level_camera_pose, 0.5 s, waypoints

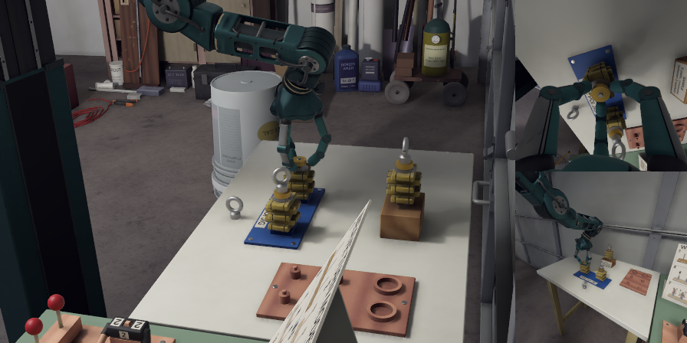R 51 553 1258, 1 100 -1, 46 -1 -89, 33, tips 0 -25 153, 22 13 152, -22 12 152. Base. Camera 647, -2 42 91, 100 5 0
R513638565501600499546499411033t500500500i500500500m500500500 B500500500

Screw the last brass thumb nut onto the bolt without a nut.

R513638565501600499600499503033
